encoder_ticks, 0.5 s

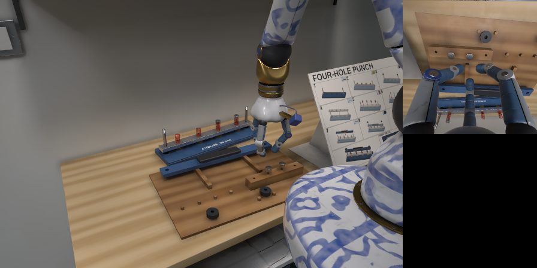R joints -24 23 -25 131 21 28 -78, 400 12 107, 1 0 -100, 49 87 1, 27, tips 0 -21 147, 19 11 147, -19 11 146. Torso joints 569. Base. Camera -121 462 488, 80 -40 -44, -46 -89 -4
1776,2313,1767,3541,2283,2370,1165,27,0,-21,147,19,11,147,-19,11,146,569,0,0,2048

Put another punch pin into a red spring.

1797,2329,1795,3574,2310,2325,1145,27,0,-21,147,19,11,147,-19,11,146,569,0,0,2048
